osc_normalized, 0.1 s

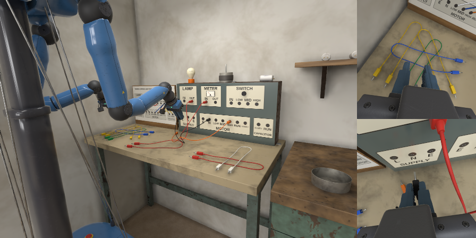R 584 -194 124, 59 0 -81, 0 -100 0, 12. L 389 174 170, 66 21 -72, 30 -95 0, 26. Base. Camera -368 -896 373, 78 59 -22, 59 -80 -5

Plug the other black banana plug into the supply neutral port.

[0.038, -0.003, -0.014, 0.000, 0.000, 0.000, 1.00, 0.000, 0.000, 0.000, 0.000, 0.000, 0.000, 0.44, 0.000, 0.000, 0.000]
